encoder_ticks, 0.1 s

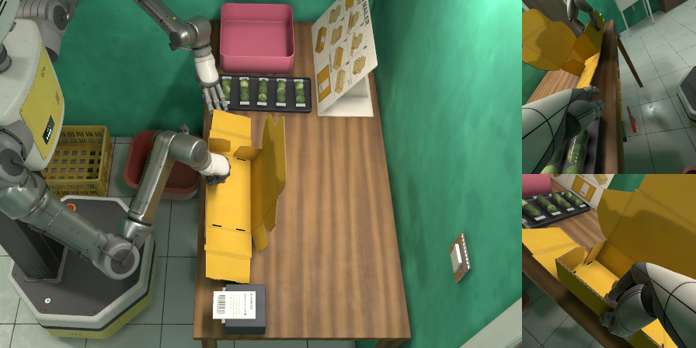R joints 33 16 -47 114 26 -99 56, 528 11 894, -30 8 -95, 93 23 -27, 0, tips 17 42 133, 23 57 134, 6 55 134, -11 51 130. L joints 14 73 -39 115 83 -46 -34, 480 380 823, -3 6 -100, -44 90 7, 39, tips 30 -105 101, 29 -155 105, 5 -165 111, -19 -156 105. Torso joints 783. Base. Camera 668 -899 2418, 1 52 -85, 100 4 4
2425,2228,1516,3341,2343,918,2680,0,17,42,133,23,57,134,6,55,134,-11,51,130,2204,2883,1608,3351,2989,1526,1661,39,30,-105,101,29,-155,105,5,-165,111,-19,-156,105,783,0,0,2048

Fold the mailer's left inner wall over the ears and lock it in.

2420,2225,1499,3322,2328,931,2678,0,15,68,121,22,44,129,6,49,131,-11,50,130,2259,2851,1605,3315,3063,1481,1560,40,30,-105,101,30,-155,104,5,-166,109,-20,-156,105,783,0,0,2048
